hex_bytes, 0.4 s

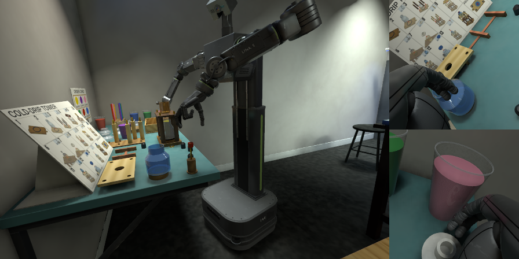R -316 256 1620, -34 94 -1, -2 0 100, 39, tips 12 14 104, 20 65 105, 5 65 105, -8 34 56, -18 33 50. L -21 127 612, 0 100 0, 100 0 3, 65, tips 13 0 105, 20 -78 105, 5 -78 105, -8 -34 55, -18 -33 50. Base. Camera 1032, -2 24 97, 100 7 0

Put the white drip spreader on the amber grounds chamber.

7E380185281381380283E800800800800800800800800800800800800800800800800800800800800800307800800800800800800800800800800800800800800800800800800
